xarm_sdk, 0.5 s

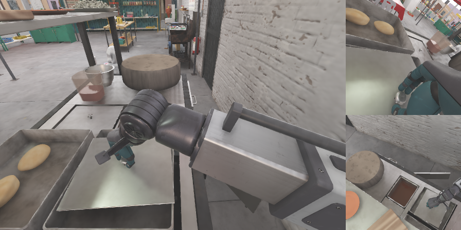R 366 614 1086, 0 0 -100, 74 67 0, 30, tips 16 26 121, 21 70 123, 4 73 123, -12 72 120, -28 75 107. Camera 65 493 1443, 82 -5 -57, -6 -100 -1
arm.set_servo_cartesian([365.6, 613.7, 1086.2, -180.0, -0.2, 132.4])
arm.set_gripper_position(272)
arm.move_thumb(15.7, 26.2, 121.1)
arm.move_index(21.1, 69.5, 122.7)
arm.move_middle(4.1, 72.5, 122.5)
arm.move_ring(-12.4, 72.3, 119.8)
arm.move_little(-27.9, 74.9, 107.5)

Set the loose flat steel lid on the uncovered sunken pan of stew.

arm.set_servo_cartesian([365.4, 613.8, 1080.6, -180.0, -0.2, 132.4])
arm.set_gripper_position(149)
arm.move_thumb(16.2, 35.9, 121.7)
arm.move_index(21.2, 65.9, 123.0)
arm.move_middle(4.1, 65.8, 123.8)
arm.move_ring(-12.4, 72.1, 119.8)
